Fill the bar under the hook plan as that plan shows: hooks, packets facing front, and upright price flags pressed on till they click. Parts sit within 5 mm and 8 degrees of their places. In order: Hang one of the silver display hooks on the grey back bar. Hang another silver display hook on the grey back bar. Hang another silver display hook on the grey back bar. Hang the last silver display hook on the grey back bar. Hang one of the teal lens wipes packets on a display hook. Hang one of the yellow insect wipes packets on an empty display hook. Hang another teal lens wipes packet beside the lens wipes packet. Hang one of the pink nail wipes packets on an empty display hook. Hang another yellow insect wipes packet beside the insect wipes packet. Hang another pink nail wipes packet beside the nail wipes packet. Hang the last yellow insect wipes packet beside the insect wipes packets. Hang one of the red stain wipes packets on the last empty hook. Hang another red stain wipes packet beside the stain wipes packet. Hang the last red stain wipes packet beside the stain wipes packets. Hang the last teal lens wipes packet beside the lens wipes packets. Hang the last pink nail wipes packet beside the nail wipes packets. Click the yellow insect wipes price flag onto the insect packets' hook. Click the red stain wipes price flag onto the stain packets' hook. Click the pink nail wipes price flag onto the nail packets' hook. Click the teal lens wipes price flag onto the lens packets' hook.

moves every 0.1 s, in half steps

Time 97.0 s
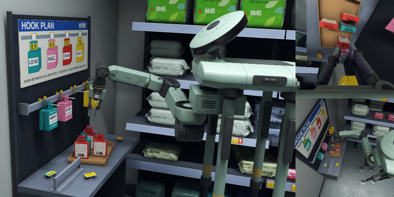C514 R433626667480596521403484479022e532589670

R479540461506402485500e484538506
R479538461506404485500e481536505
R479538461507404488500
R480538459506404490500
R483538463506408492500
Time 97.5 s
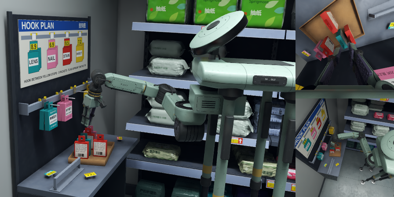C514 R427636657478597508452496412022e527598671

R483534467507414494500
R488524478506438496500
R493514486503462497500
R497506492501480498500
hold
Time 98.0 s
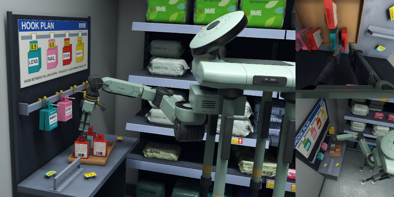C514 R425641652479598502491500400022e524602671

R500500500
hold
R500504500
R497520501
R494538504
R491548505
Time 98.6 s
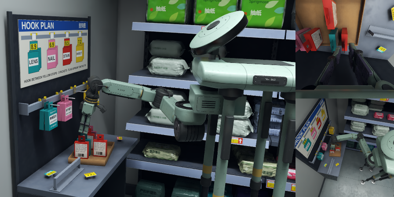C514 R425643653479598502491500400022e524604671

R490546502500500500478
R494530500
R497512501
R500502500
hold
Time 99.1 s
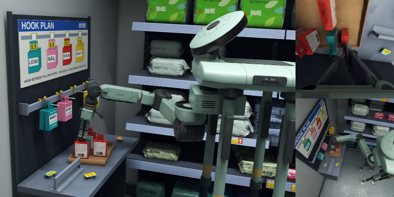C514 R423651653479598502491500400004e523607671

hold
hold
R500482500
R503462499
R512434496
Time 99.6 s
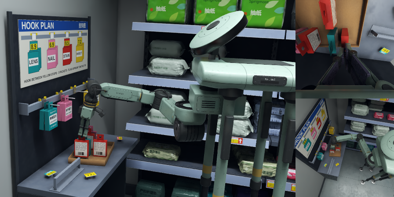C514 R423648653479598502491500400002e523605671

R525416493
R538404492500502500500
R546400493500508500500
R550402504500522500500
R550408514500540500500
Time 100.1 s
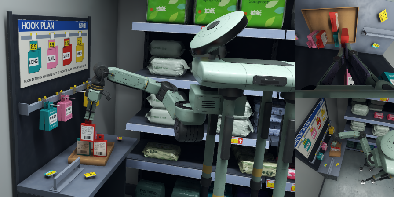C514 R432626652479598503487500401002e529593671

R554412531498564499500
R556414543498580499500
R552420547501586498500
R543428548501588498500e510450480
R520444545500584500500e482474486
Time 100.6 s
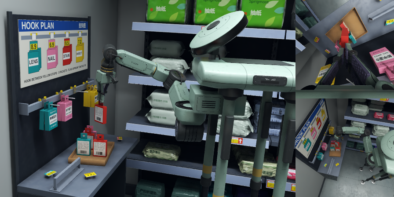C514 R445604661485598515431500428002e537577667

R496458542500580500500e458486487
R467474538501580498500e433482479
R443484537501582498500e414476467
R427494535502578501500e402482459
R426498532504570502500
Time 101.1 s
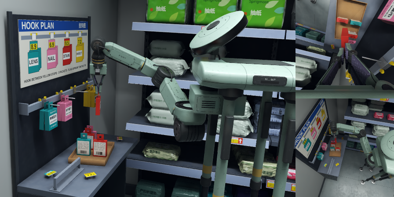C514 R439595671499598520400501492002e519573660

R441502523502552501500
R462500514502532501500
R482502508502516501500
hold
hold
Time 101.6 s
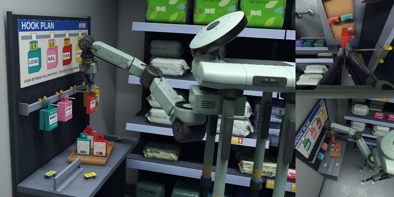C514 R429595676506598520404501527002e507572653

hold
R488500502
R476502505497500501500
R462502508
R456502512
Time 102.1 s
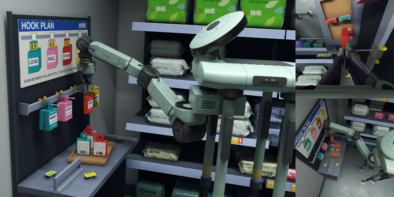C514 R425596676506598519404501527002e502573650

R451500514502498501500
R453502513
R460504512
R473504508
R485502505
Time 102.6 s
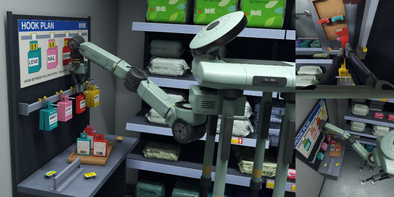C514 R415596679506598519403501526002e487574638

hold
hold
hold
R500500500500500500510
R500502500500500500506
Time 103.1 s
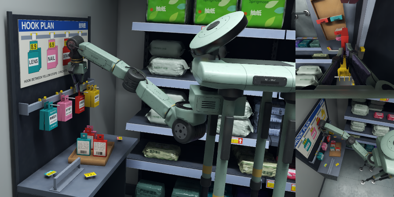C514 R413597680505598519403500526008e486575637

hold
hold
hold
hold
R499492497
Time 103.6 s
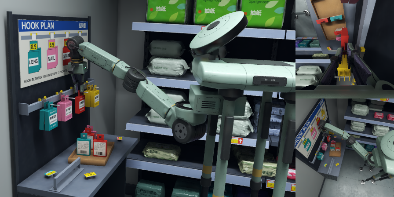C514 R413597680505598519403500526012e486575638

R498478495
R499468493498502506500
R500468494492502514500
R502478501483502525510
R504492502476502538500
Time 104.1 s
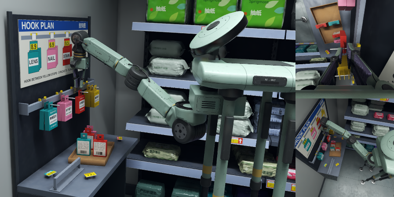C514 R413590679493599511404490528013e489572638

R507502503470502546500
R512506503458504559500
R513506501447508571500
R516504504437516574500
R517502505432520569500
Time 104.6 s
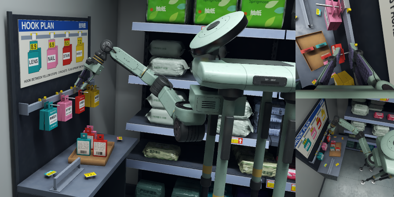C514 R416592679442578476423457547022e521588667

R517502505425524566500
R517502505422524558500
R518502508418526552500
R518504508415528547500
R518504508413528542500
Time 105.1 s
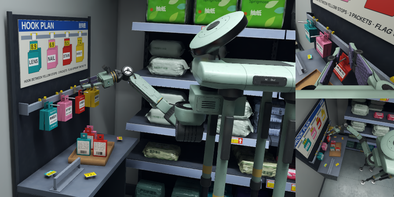C514 R420592681410518461457477587022e542628674

R520506510411528537500
R520506510411528532500
R520506510411528528500
R516506509419526523500
R516506509424524521500
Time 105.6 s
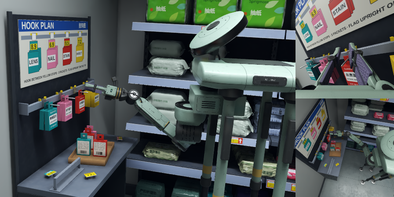C514 R425594683404475489479540589022e554657664

R512504507437520517500e576466505
R510500502454512511500e581412525
R507498499469504507500e576360536
R506504502474504505500e561354530
R505508509473508502500e540376519
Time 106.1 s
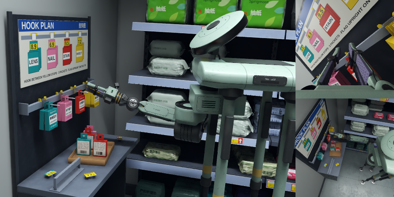C514 R427594684406467507482566573022e572634670

R505508509473510502500e520416508
R505506504473508502500e511432505
R505512504462510504500
R505528504435518506500e495436507
R504548506416524504500
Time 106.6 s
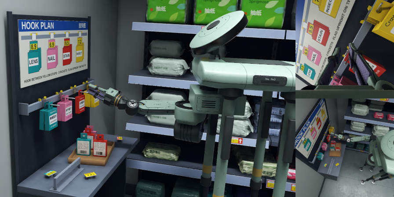C514 R428599686409473532487590541022e575616671

R502562505406526502500
R500564504407526500500
R502566501406526496500e460460507
R503566499406526491500e461454505
R503568499406524487500e464452503
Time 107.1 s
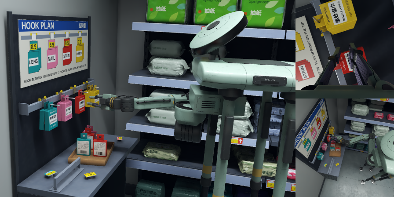C514 R429616686421516559491592463022e566606673

R503568499407524483500e469458502
R503566499407522479500e465464501
R503566497407522472500
R505566493409520464500
R506564492416516463500
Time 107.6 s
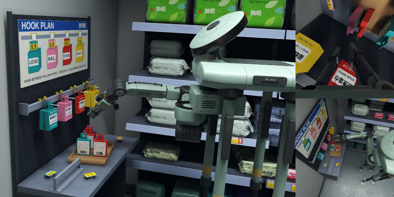C514 R430633686443574536494540409022e556598673

R504560491418512462500
R504548491436508467500
R503532493453506476500e452512502
R502518494473504487500e472500499
Re489502500
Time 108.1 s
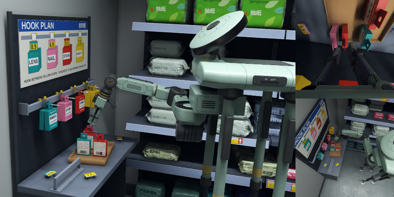C514 R431642685462593502492499400022e543601674

hold
hold
R493520501
R483538504501500498500
R479548504
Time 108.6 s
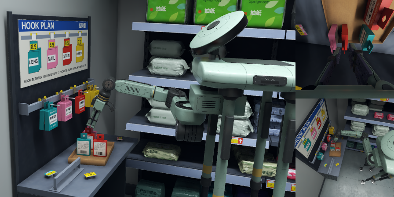C514 R429647685463593502493500400022e541604674

R481542503502500501478e487516501
R489528500502500501500
R496512500
hold
hold
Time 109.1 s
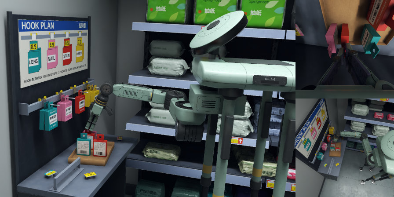C514 R427652685463593503493501400003e539606674

R500500500
hold
hold
hold
R500482500
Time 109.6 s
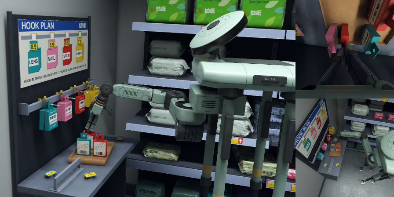C514 R427652685463593503493501400002e539606674

R500464500500502500500
R503450497500510500500
R508446492500520500500e504462495
R517438485500542500500e512446492
R524428479500562500500e510430487
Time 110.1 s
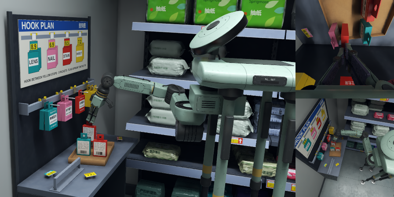C514 R428640684464593509477501403002e540598673

R529416471500580500500e502414479
R533404466500592500500e488420476
R534398464500600500500e470428473
R528404468498598499500e451446473
R512406477498598499500e427452468
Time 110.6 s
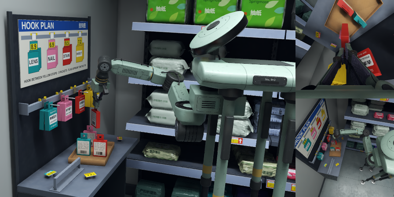C514 R436616676481593532414500448002e536580667

R492412484498598499500e407450457
R470424494501592498500e393450445
R456438501503578499500e391462440
R459454505502558501500
R472472504502536501500
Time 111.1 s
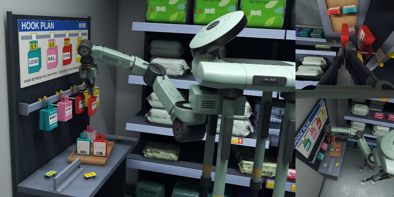C514 R429597674509593536402501522002e511570654

R488488504502516501500
hold
R499500502500500500500
hold
hold
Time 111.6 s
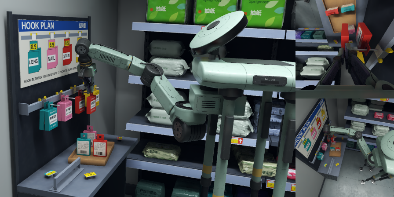C514 R428596675510593536403501526002e507569652

hold
hold
R490502498500502500500
R477502499
R462502504502502501500
R455502509
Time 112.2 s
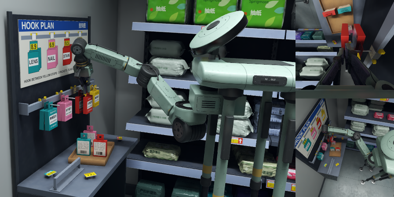C514 R423596675511593536404501527002e502570649

R453502513
R452502512
R460502512
R470502509
R483502504
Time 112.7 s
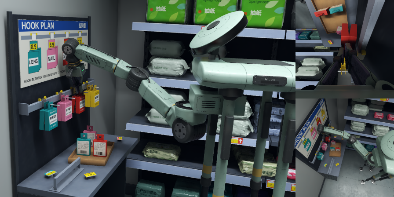C514 R413597678511593536404500527002e490573641

hold
hold
R500500500
R500500500498500499510
R500502500498500499506
